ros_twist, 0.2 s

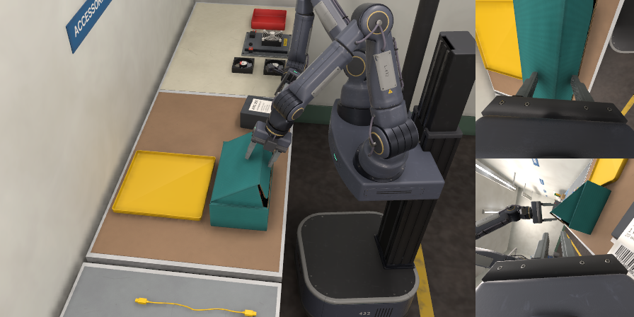R 349 -149 166, 35 94 2, 39 -12 -91, 22. L 446 168 167, 34 -5 -94, -93 15 -34, 65. Base. Camera 551 1307 1199, -2 -74 -67, -100 4 0

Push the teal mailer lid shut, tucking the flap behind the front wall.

right_twist: {linear: {x: -0.078, y: -0.245, z: -0.067}, angular: {x: 0.31, y: 0.83, z: -0.34}}
right_gripper: {position: 0.025}
left_twist: {linear: {x: -0.009, y: 0.005, z: -0.022}, angular: {x: -0.03, y: -0.24, z: 0.00}}
left_gripper: {position: 0.059}
cmd_vel: {linear: {x: 0.000, y: 0.000}, angular: {z: 0.00}}
